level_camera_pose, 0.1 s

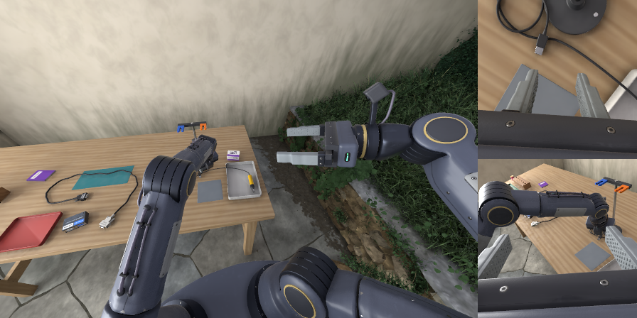R 112 230 282, -89 30 34, 40 14 91, 110. L -174 628 561, -19 95 27, 80 -1 60, 44. Camera 722, 0 71 71, 100 0 0
R528558320411530534540514591110 L456657390481595527580499560044

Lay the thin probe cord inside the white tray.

L443660393478595523572500569044
